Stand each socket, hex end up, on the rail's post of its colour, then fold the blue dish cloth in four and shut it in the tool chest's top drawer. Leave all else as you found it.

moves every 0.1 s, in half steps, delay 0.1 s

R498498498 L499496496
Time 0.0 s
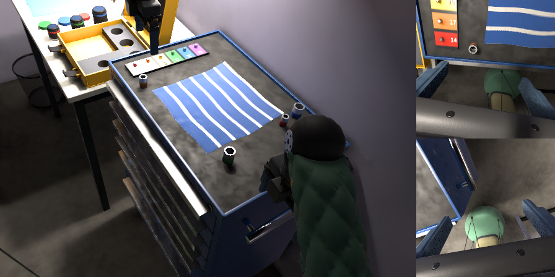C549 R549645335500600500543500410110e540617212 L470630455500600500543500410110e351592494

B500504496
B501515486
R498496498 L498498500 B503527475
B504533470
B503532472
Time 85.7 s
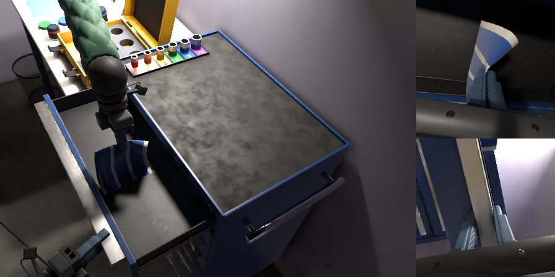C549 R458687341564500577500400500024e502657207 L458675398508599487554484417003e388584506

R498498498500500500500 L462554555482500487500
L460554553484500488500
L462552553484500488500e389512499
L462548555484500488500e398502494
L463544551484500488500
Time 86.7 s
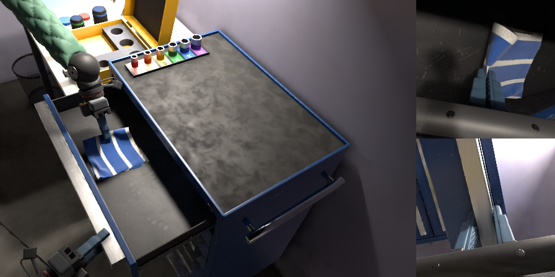C549 R458687341564500577500400500024e502656207 L440698425527587459547451427003e331590506

L493500505
hold
hold
L500496498500500500523
hold
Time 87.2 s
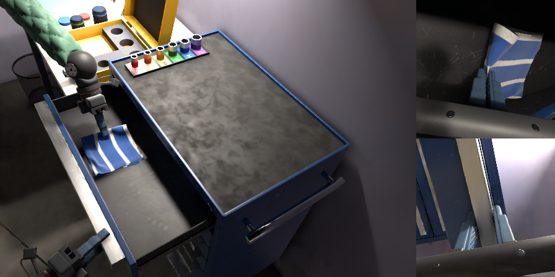C549 R458687341564500577500400500024e502656207 L439699428529585456546448428003e327590505

hold
L498498498
hold
L494486503
L486468514
L480444526502500500500
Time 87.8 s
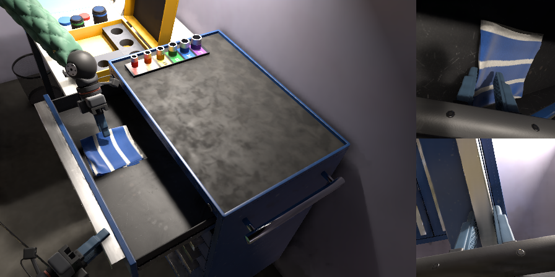C549 R458687341564500577500400500024e502656207 L438698428529585456546448428026e326589505

L475426531506500503500
L478412525513500510500
L486402516522500515534
L499404510526500518500
L507402511526500518500
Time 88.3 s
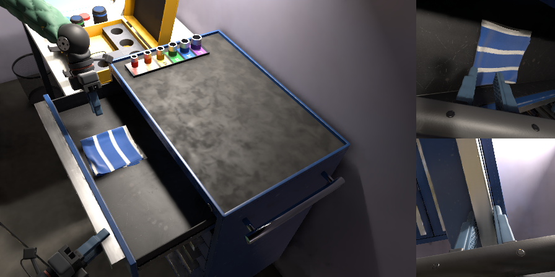C549 R458687341564500577500400500024e502656207 L434680435524590464549457424029e312586500

L516404514522500515500
L526406518518500513500
L528422518515500510500
L524440514509500507500
L517462508506500503500
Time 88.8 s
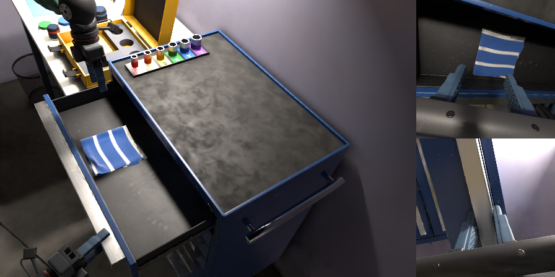C549 R458687341564500577500400500024e502656207 L438657440513597481553477418060e318585503

hold
L500494498
hold
hold
R509498505
R526498516
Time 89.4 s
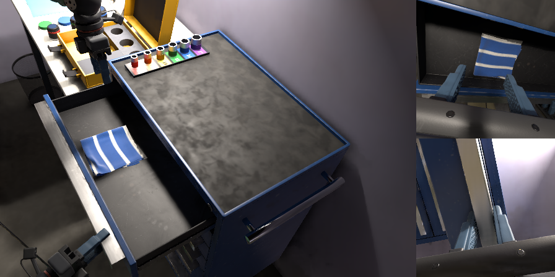C549 R458687341564500577500400500024e502656207 L440653441512598483553480418060e321584503

R548498531e524480517
R569498544e533472525
R579498554e537468527
R583498554e532468529
R581498554e530470528
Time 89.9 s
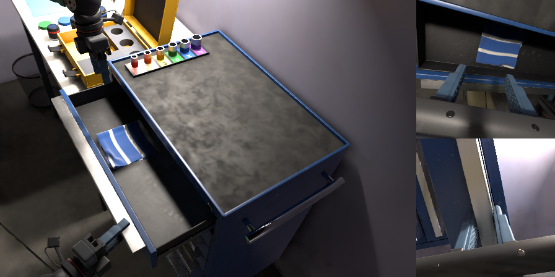C549 R471688349564500577500400500024e507651211 L440653441512598483553480418060e321584503

R582498552e528470528
R582498552e528472530
R580498552e526474532
R572498546e522478529
R561498539e518482527
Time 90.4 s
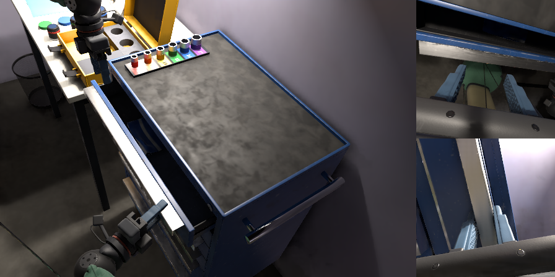C549 R492688363564500577500400500024e515644218 L440653441512598483553480418060e321584503

R546498529e515486522
R535498521
R528498516
R524498514
R515498508
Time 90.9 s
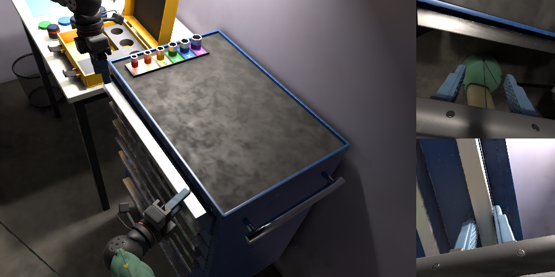C549 R504688371564500577500400500024e518641223 L440653441512598483553480418060e321584503

hold
hold
hold
R504498501500500500528
hold
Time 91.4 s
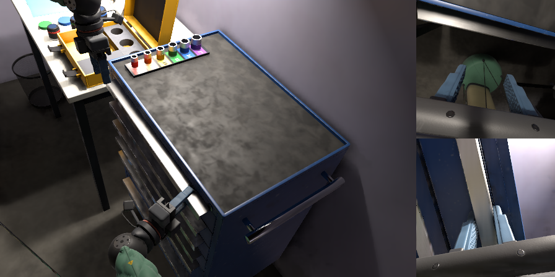C549 R506688372564500577500400500024e518640223 L440653441512598483553480418060e321584503

hold
hold
hold
R488496484
R476498470e496500487
